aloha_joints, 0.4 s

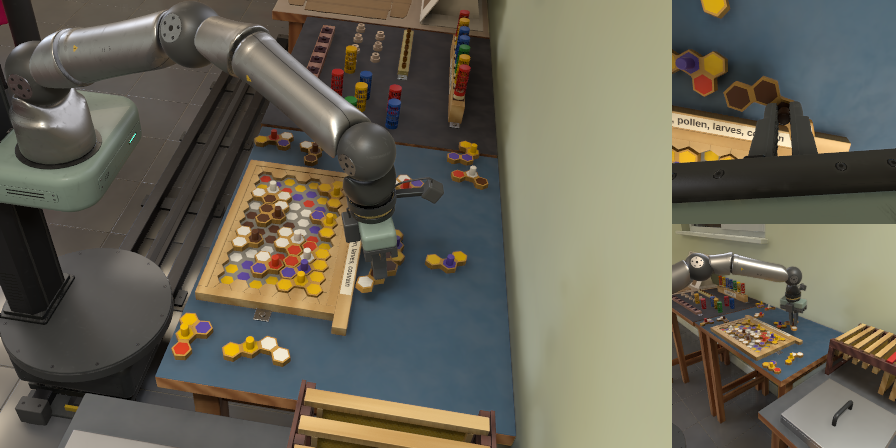R joints 11 60 -37 47 40 74 -55, 710 -284 65, 17 5 -98, 27 -96 0, 11. Torso joints 348. Base. Camera 700 -995 779, -7 74 -67, 99 14 6
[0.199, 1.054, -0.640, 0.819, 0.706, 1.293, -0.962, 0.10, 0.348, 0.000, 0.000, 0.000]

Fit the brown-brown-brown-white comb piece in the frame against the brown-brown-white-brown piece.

[-0.080, 0.873, -0.844, 1.298, 0.726, 1.089, -0.441, 0.00, 0.349, 0.000, 0.000, 0.000]
